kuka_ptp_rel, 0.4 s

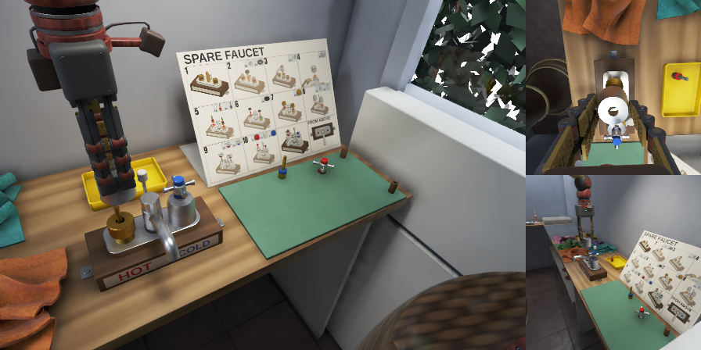R joints -43 15 35 91 -1 39 -67, 440 376 1065, 1 -1 -100, 94 35 0, 47. Torso joints 380. Camera 57 256 1350, 76 -20 -62, -19 -98 9

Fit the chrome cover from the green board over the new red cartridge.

PTP_REL {A1 -0.32, A2 3.71, A3 1.75, A4 -1.59, A5 -0.05, A6 -3.92, A7 0.38}
GRIP(41.3)
